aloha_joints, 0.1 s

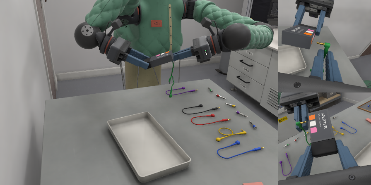R joints 133 -7 135 106 -81 -99 40, 791 -396 225, 48 78 -39, 85 -52 0, 46. L joints 84 8 -74 70 140 -69 113, 794 -292 230, -49 -79 -37, -85 53 1, 6. Torso joints 531. Camera 1529 -729 526, -82 34 -46, 39 92 0
[1.467, 0.136, -1.283, 1.222, 2.435, -1.212, 1.977, 0.06, 2.320, -0.125, 2.358, 1.847, -1.416, -1.721, 0.706, 0.42, 0.531]

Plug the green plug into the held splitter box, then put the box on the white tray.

[1.466, 0.130, -1.282, 1.214, 2.432, -1.203, 1.981, 0.00, 2.321, -0.125, 2.359, 1.848, -1.416, -1.721, 0.706, 0.33, 0.531]
